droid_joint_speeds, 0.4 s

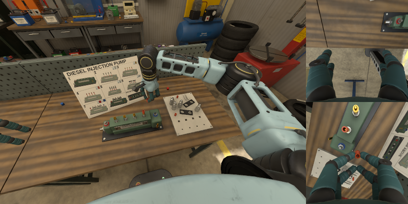R joints 87 29 -84 93 87 -95 35, 482 -80 181, 0 0 -100, 87 49 0, 8, tips 18 -11 131, 19 14 131, -19 6 129, -19 -8 129. L joints 118 97 -89 124 -76 116 -59, 316 398 306, 0 0 -100, 0 -100 0, 112, tips 19 66 131, 19 -66 131, -19 -66 131, -19 66 131. Torso joints 783. Base. Head -13 52. Camera 127 -15 596, 60 -14 -78, -22 -98 0

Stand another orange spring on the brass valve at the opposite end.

[0.04, -0.68, 0.04, -0.34, -0.01, -0.07, 0.33, 1.00, 0.000, 0.000, 0.000, 0.000, 0.000, 0.000, 0.000, 0.000, 0.000, 0.000, 0.000, 0.000, 0.00, 0.00, 0.00, 0.00, 0.00, 0.00, 0.00, 0.00, 0.000, 0.000, 0.000, 0.000, 0.000, 0.000, 0.000, 0.000, 0.000, 0.000, 0.000, 0.000, 0.000, 0.000, 0.000, 0.000, 0.00, 0.00]
